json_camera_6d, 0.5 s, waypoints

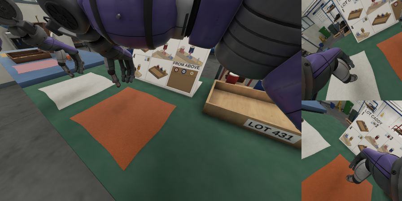R -107 -71 367, 0 80 60, 37 -56 74, 24, tips 15 27 124, 21 66 125, 4 66 125, -12 67 122. L -321 -121 433, 0 80 60, -37 56 -74, 24, tips 15 -27 125, 21 -66 125, 4 -66 125, -12 -67 122. Base. Camera 269, 0 -80 -60
{"right": {"position": [-0.107, -0.071, 0.367], "rotation": [-0.930, -0.224, 0.293, 0.369, -0.560, 0.742], "gripper": 0.024, "thumb": [0.015, 0.027, 0.124], "index": [0.021, 0.066, 0.125], "middle": [0.004, 0.066, 0.125], "ring": [-0.012, 0.067, 0.122]}, "left": {"position": [-0.321, -0.121, 0.433], "rotation": [0.929, 0.223, -0.296, -0.370, 0.562, -0.740], "gripper": 0.024, "thumb": [0.015, -0.027, 0.125], "index": [0.021, -0.066, 0.125], "middle": [0.004, -0.066, 0.125], "ring": [-0.012, -0.067, 0.122]}, "base": [0.000, 0.000, 0.000]}

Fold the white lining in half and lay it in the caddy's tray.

{"right": {"position": [-0.107, -0.071, 0.367], "rotation": [-0.930, -0.223, 0.293, 0.369, -0.561, 0.741], "gripper": 0.024, "thumb": [0.015, 0.028, 0.125], "index": [0.021, 0.066, 0.125], "middle": [0.004, 0.066, 0.126], "ring": [-0.012, 0.067, 0.122]}, "left": {"position": [-0.322, -0.121, 0.433], "rotation": [0.929, 0.222, -0.296, -0.370, 0.562, -0.740], "gripper": 0.024, "thumb": [0.015, -0.027, 0.124], "index": [0.021, -0.066, 0.125], "middle": [0.004, -0.067, 0.125], "ring": [-0.012, -0.067, 0.122]}, "base": [0.002, 0.051, -0.038]}
